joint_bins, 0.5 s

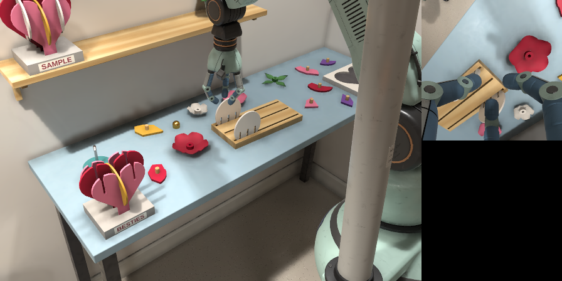R joints 2 25 102 0 46 -15, 484 -14 962, -1 0 -100, 97 22 -1, 30, tips 0 -23 146, 20 12 146, -20 12 146. Torso joints 286. Base. Camera -262 655 1545, 62 -52 -59, -64 -77 1

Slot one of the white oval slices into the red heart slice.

161 146 120 135 120 147 53 128 128 128 128 128 128 128 128 128 128 128 128 128
